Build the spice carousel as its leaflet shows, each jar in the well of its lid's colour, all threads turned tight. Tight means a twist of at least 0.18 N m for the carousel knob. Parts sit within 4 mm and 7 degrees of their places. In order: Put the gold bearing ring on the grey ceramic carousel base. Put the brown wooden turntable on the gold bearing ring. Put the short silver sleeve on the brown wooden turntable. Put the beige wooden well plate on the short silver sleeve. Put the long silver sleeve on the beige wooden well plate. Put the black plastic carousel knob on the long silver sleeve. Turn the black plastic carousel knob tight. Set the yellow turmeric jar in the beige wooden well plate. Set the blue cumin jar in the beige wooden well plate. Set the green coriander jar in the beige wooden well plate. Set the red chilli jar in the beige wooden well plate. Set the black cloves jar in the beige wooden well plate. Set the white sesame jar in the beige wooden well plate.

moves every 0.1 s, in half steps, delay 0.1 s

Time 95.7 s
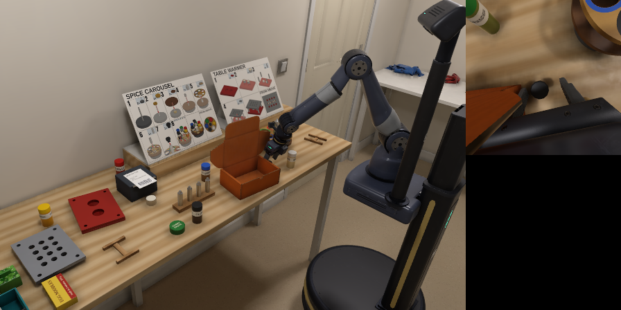C531 R554720611476594524570500571067e623600595

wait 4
R501498502500500500460
R501498502500500500460
R503498500500500500460
hold
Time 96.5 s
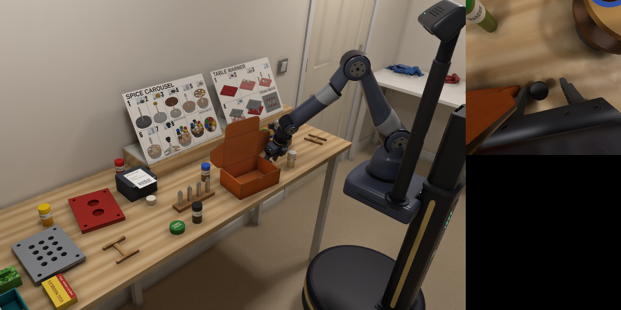C531 R554721611476594524570500571067e622601595

hold
R501498502498500501465
hold
R503500500
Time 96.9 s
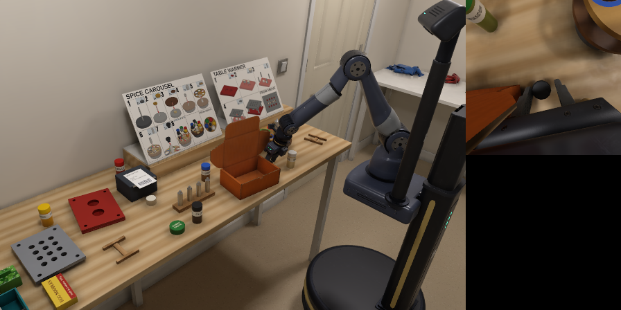C531 R554721611476594524570500571042e622601595

hold
hold
R508490503
R518476508500502500500
